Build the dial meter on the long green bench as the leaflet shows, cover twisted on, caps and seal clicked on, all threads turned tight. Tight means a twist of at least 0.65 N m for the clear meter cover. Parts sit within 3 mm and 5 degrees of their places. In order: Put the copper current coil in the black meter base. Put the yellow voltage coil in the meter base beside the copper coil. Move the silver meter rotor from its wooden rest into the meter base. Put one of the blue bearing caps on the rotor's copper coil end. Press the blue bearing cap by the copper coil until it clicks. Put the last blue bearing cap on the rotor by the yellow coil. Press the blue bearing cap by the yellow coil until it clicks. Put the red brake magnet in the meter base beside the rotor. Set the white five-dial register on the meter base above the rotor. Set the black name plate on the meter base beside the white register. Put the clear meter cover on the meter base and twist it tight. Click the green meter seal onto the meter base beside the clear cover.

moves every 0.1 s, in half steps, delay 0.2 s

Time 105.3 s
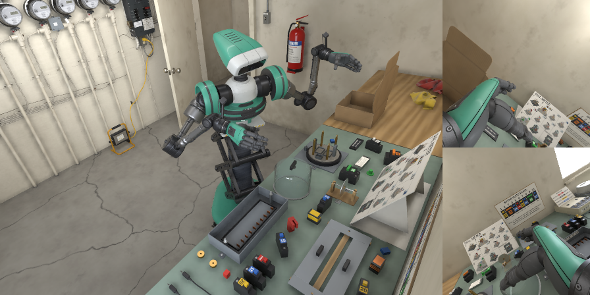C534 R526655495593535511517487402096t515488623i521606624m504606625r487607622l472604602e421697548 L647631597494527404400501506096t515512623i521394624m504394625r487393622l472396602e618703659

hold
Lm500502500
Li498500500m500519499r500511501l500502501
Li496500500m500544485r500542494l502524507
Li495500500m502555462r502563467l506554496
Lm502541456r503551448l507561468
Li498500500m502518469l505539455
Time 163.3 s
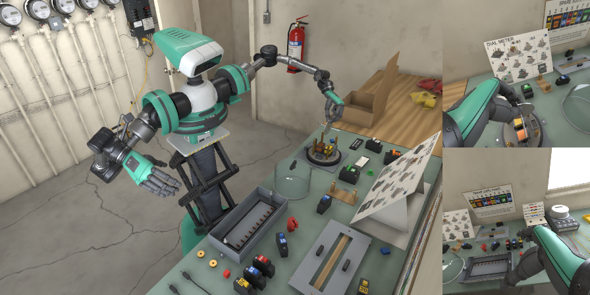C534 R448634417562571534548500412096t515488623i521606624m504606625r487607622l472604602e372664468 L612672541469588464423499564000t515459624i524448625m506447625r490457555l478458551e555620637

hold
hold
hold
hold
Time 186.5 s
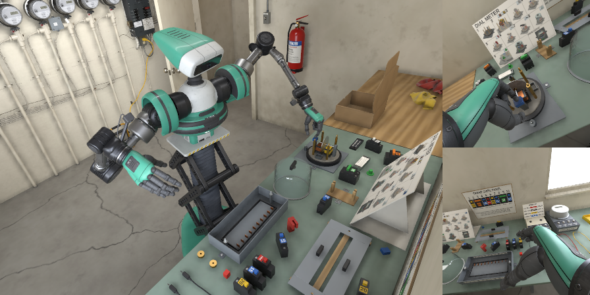C534 R448634417562571534548500412096t515488623i521606624m504606625r487607622l472604602e372663468 L598700555489599488424499564015t516474624i516432626m507456574r490460566l479461560e548603636

L496528501
L496536501i499498501
L494540501i499498501
Li499496502
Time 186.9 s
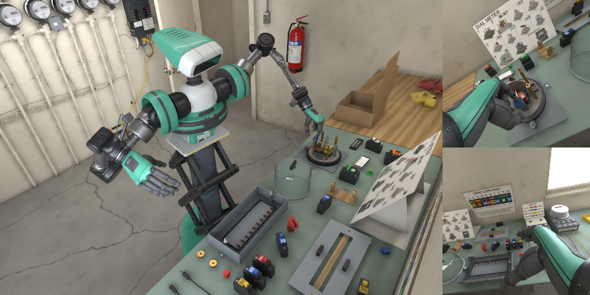C534 R448634417562570534548500412096t515488623i521606624m504606625r487607622l472604602e372663468 L599701555491599487424502564014t516474624i515434624m507456574r490460566l479461560e549605636

hold
L493528506i499494502
L493516506i499494503
L495506505i499494502
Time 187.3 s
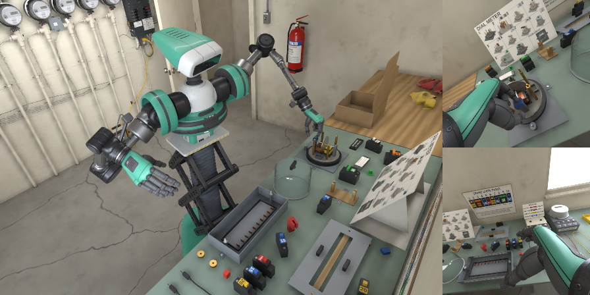C534 R448634417562570534548500412096t515488623i521606624m504606625r487607622l472604602e372664468 L599701555493599486424504565014t516474624i515435624m507456574r490460566l479461560e549606637

L497496505i500494502
L499490502
L502484500
L506488492i500502499e504492491
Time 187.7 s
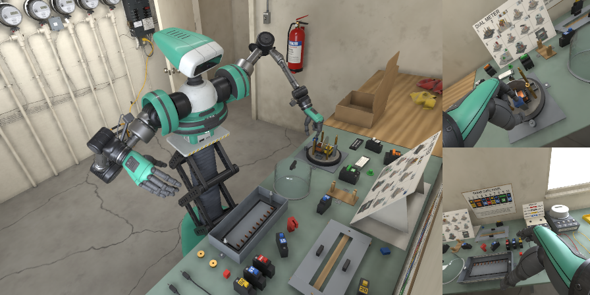C534 R448634417562571534548500412096t515488623i521606624m504606625r487607622l472604602e372664468 L598700555490599488424500564016t516474624i515430626m507456574r490460566l479461560e548603636

L513494486i500504499
L518498483
L520500482
L514510490
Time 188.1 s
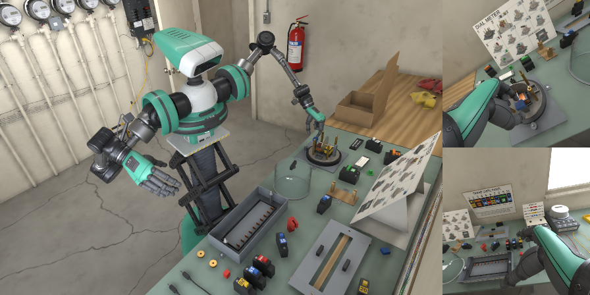C534 R448634417562571534548500412096t515488623i521606624m504606625r487607622l472604602e372664468 L600698554489599488424499564016t516474624i515431626m507456574r490460566l479461560e549602634

L505520497
L500524500
L500524500
L500516500
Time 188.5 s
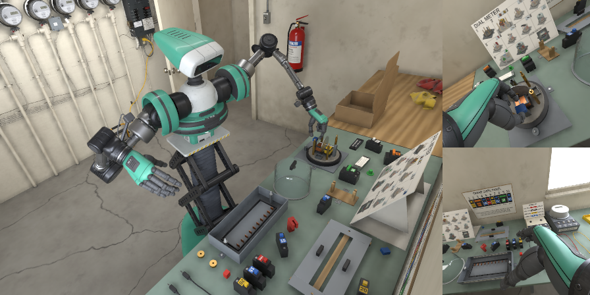C534 R449634417562571534548500412096t515488623i521606624m504606625r487607622l472604602e372664468 L602700552489599488424499565015t516474624i515432626m507456574r490460566l479461560e552605633

hold
hold
hold
Lt499496500i500506500
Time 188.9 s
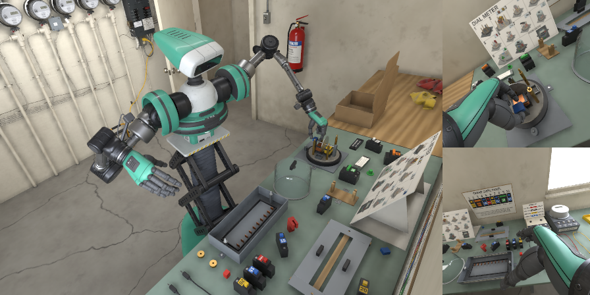C534 R449634417562571534548500412096t515488623i521606624m504606625r487607622l472604602e372664468 L602703552489599488424499565015t516474624i515432626m507456574r490460566l479461560e553607633

L500500500
Lt499496500i500507499
Lt500496500i501507500
Lt500501500i501506500
Lt501496499i501504499
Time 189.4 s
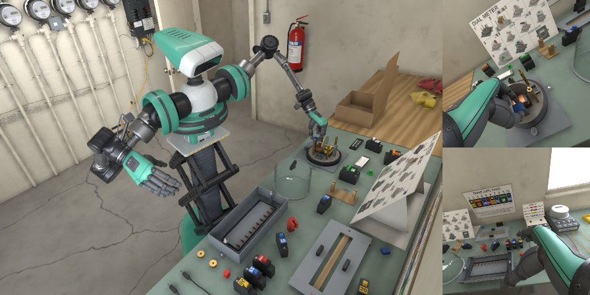C534 R449634417562571534548500412096t515488623i521606624m504606625r487607622l472604602e372664468 L602703552489599488424499564009t515471624i515438626m507456574r490460566l479461560e553607633

Lt501487496i502512495m500500497r500499498l500499498
Lt502479493i503518492r500500497l501500497
Lt502478493i503519492m500500497l501499497
L500496500t502478493i503520492m500500497r500500497l501499497
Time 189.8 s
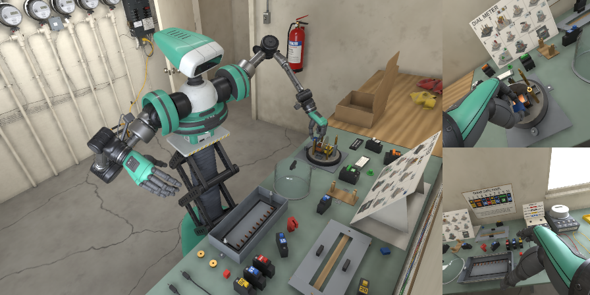C534 R449634417562571534548500412096t515488623i521606624m504606625r487607622l472604602e372664468 L602703552489599488424499564007t515470624i516440625m507456573r490460565l478461558e553607633

L500494500m500500497r500500497
L500492500m500500497l500500498
L500492500i504520492m500500497r500500497l500500498
L500492500
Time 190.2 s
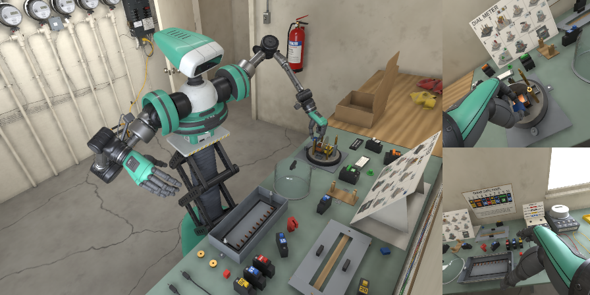C534 R449634417562571534548500412096t515488623i521606624m504606625r487607622l472604602e372664468 L602703552489599488424499564006t515469624i516440625m507456569r490460561l479460555e553607633

Lm500500497r500499497l500499498
hold
Lm500500497r500499498l500499498
hold
